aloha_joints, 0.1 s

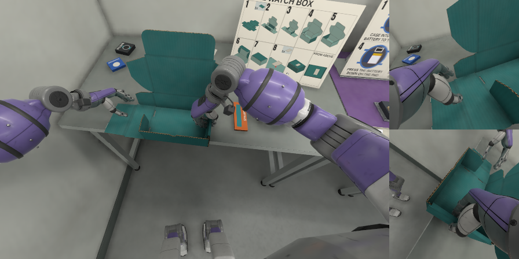R joints 54 32 -55 104 56 -85 -22, 399 -88 897, -7 -35 -94, 22 91 -35, 11, tips 14 35 123, 20 60 124, 4 62 124, -11 59 120. L joints 45 54 -47 90 77 -41 10, 493 219 894, -10 -39 -91, -97 25 0, 60, tips 19 -32 125, 21 -106 124, 4 -108 125, -13 -107 121. Torso joints 509. Base. Head -6 60. Camera 103 -7 1387, 50 -5 -87, -10 -99 0
[0.793, 0.951, -0.812, 1.579, 1.349, -0.717, 0.183, 0.62, 0.019, -0.032, 0.125, 0.021, -0.106, 0.124, 0.004, -0.108, 0.125, -0.013, -0.107, 0.121, 0.939, 0.564, -0.953, 1.818, 0.973, -1.490, -0.385, 0.11, 0.014, 0.035, 0.123, 0.020, 0.060, 0.124, 0.004, 0.062, 0.124, -0.011, 0.059, 0.120, 0.509, 0.000, 0.000, 0.000, -0.101, 1.050]

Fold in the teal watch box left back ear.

[0.842, 0.882, -0.810, 1.469, 1.394, -0.742, 0.109, 0.62, 0.020, -0.032, 0.125, 0.021, -0.105, 0.125, 0.004, -0.108, 0.125, -0.012, -0.107, 0.122, 0.946, 0.557, -0.961, 1.813, 0.964, -1.503, -0.379, 0.00, 0.017, 0.065, 0.108, 0.020, 0.042, 0.117, 0.004, 0.057, 0.123, -0.012, 0.058, 0.119, 0.509, 0.000, 0.000, 0.000, -0.101, 1.050]
